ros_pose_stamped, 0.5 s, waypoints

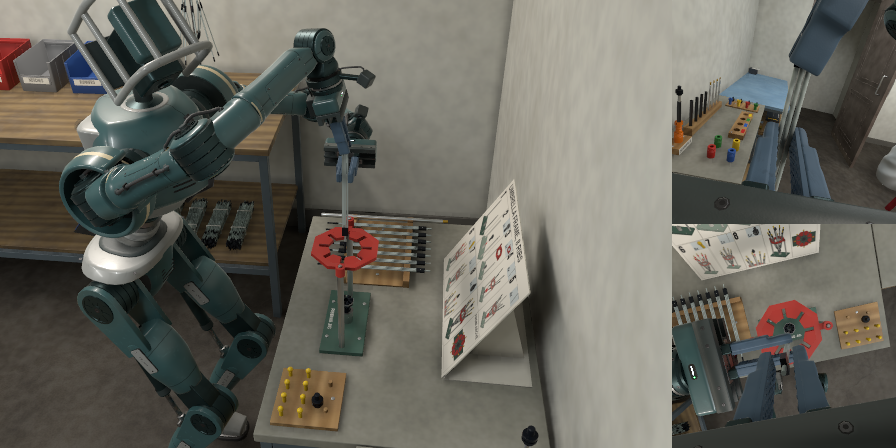R 473 -3 483, 26 2 -97, 17 -99 2, 18. L 473 0 410, 17 -99 0, -99 -17 1, 12. Base. Camera 828 -1162 1149, -25 78 -58, 95 30 -2
right_pose: {position: {x: 0.4729, y: -0.0026, z: 0.4829}, orientation: {x: 0.988, y: 0.085, z: 0.130, w: 0.000}}
right_gripper: {position: 0.0177}
left_pose: {position: {x: 0.4732, y: -0.0004, z: 0.4100}, orientation: {x: 0.542, y: -0.453, z: 0.540, w: 0.458}}
left_gripper: {position: 0.0123}
base: {forward: 0.0000, left: 0.0000, turn_left: 0.000}

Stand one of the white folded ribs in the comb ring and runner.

right_pose: {position: {x: 0.4731, y: -0.0028, z: 0.4828}, orientation: {x: 0.987, y: 0.085, z: 0.133, w: -0.003}}
right_gripper: {position: 0.0000}
left_pose: {position: {x: 0.4731, y: -0.0004, z: 0.4101}, orientation: {x: 0.542, y: -0.453, z: 0.540, w: 0.458}}
left_gripper: {position: 0.0000}
base: {forward: -0.0001, left: 0.0001, turn_left: 0.000}
